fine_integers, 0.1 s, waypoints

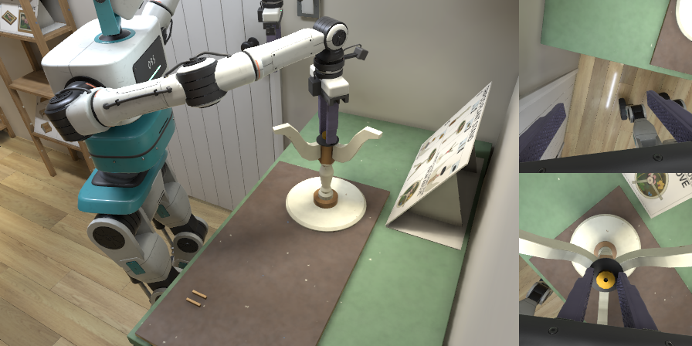R 602 -66 1054, 1 0 -100, 38 -92 0, 37. L 432 297 1098, 0 0 -100, 0 -100 0, 128. Base. Camera 598 -972 1652, -15 77 -62, 99 14 -8
60201,-6635,105369,30794,6117,129,3704,43209,29684,109835,-31414,-17,-11,12800,0,0,0

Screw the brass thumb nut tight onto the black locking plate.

60199,-6644,105326,30825,5990,129,4,43230,29647,109816,-31414,-17,-11,12800,2,5,1
